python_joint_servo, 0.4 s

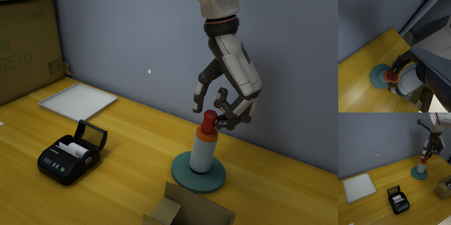R joints -3 28 78 -40 79 45, 702 2 945, -18 27 -95, 49 -81 -33, 41, tips 21 36 177, 34 98 178, 9 98 178, -14 58 92, -31 56 84. Torso joints 426. Camera 260 -281 1262, 61 58 -54, 73 -68 10
arm.servo_j([-0.048, 0.480, 1.367, -0.698, 1.379, 0.786])
arm.gripper.move(0.041)
arm.move_thumb(0.021, 0.036, 0.177)
arm.move_index(0.034, 0.098, 0.178)
arm.move_middle(0.009, 0.098, 0.178)
arm.move_ring(-0.014, 0.058, 0.092)
arm.move_little(-0.031, 0.056, 0.084)
torso.move(0.426)

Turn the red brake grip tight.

arm.servo_j([0.011, 0.433, 1.439, -0.415, 1.122, 0.045])
arm.move_thumb(0.021, 0.036, 0.176)
arm.move_ring(-0.014, 0.057, 0.094)
arm.move_little(-0.030, 0.056, 0.085)
